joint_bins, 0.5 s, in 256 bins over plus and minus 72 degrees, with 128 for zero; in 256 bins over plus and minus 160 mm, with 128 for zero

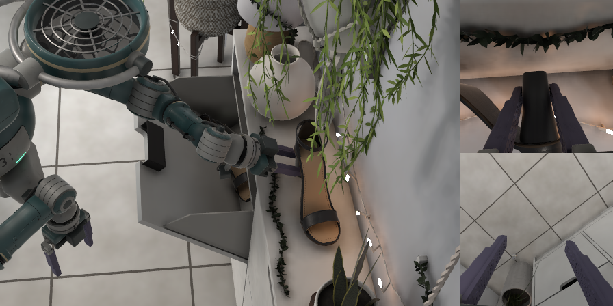R joints 81 13 -82 102 -98 98 -93, 291 -9 845, 0 0 -100, 0 100 0, 80. L joints 66 32 -43 62 1 -80 63, 557 427 949, 54 68 -50, -78 62 0, 36. Torso joints 462. Camera 973 -413 2197, -35 49 -80, 78 63 4

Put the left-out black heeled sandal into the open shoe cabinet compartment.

128 128 128 128 128 128 128 255 113 144 133 195 140 79 134 80 128
